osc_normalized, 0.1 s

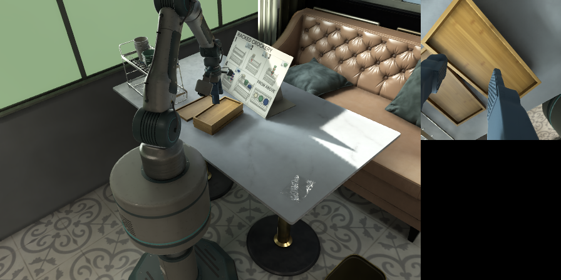R 452 231 857, -1 -5 -100, -77 -63 4, 64. Base. Camera -378 -877 1717, 45 64 -62, 78 -62 -7

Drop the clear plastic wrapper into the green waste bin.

[-0.002, 0.064, -0.008, -0.009, 0.003, 0.113, -0.42, 0.000, 0.000, 0.000]
